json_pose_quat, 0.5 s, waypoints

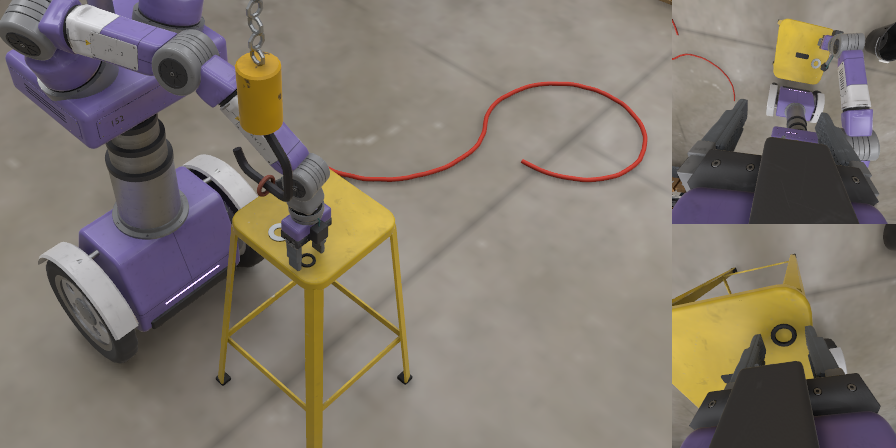R 574 7 673, 0 0 -100, 0 -100 0, 56. L 470 187 1197, 0 0 -100, 0 -100 0, 94. Camera 1388 -785 2036, -45 49 -74, 72 69 2
{"right": {"position": [0.574, 0.007, 0.673], "rotation": [0.001, 1.000, -0.001, 0.001], "gripper": 0.056}, "left": {"position": [0.470, 0.187, 1.197], "rotation": [0.000, 1.000, 0.001, 0.001], "gripper": 0.094}}

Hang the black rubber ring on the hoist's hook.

{"right": {"position": [0.574, 0.007, 0.661], "rotation": [0.001, 1.000, -0.001, 0.002], "gripper": 0.033}, "left": {"position": [0.470, 0.188, 1.196]}}
